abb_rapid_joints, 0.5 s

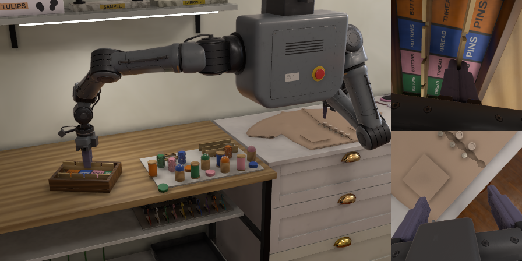R joints -24 12 14 135 61 -91 -26, 307 -470 149, 36 -31 -88, -64 -77 0, 94. L joints 84 64 -120 65 -57 11 -24, 455 596 64, 0 1 -100, 87 -49 0, 4. Torso joints 484. Camera -1267 833 812, 87 -35 -35, -38 -92 -2
T_ROB_R: MoveAbsJ [-23.9,12.4,14.2,135.5,61.1,-90.9,-25.8], vmax, fine, tool0;
T_ROB_R: g_MoveTo 94.0;
T_ROB_L: MoveAbsJ [84.5,63.9,-120.0,65.2,-56.7,11.1,-23.6], vmax, fine, tool0;
T_ROB_L: g_MoveTo 4.0;
Set_torso [483.6];

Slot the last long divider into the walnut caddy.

T_ROB_R: MoveAbsJ [-23.9,12.4,14.4,135.5,61.1,-91.0,-26.0], vmax, fine, tool0;
T_ROB_L: MoveAbsJ [81.9,62.2,-119.9,62.2,-55.0,13.2,-23.9], vmax, fine, tool0;
T_ROB_L: g_MoveTo 0.0;
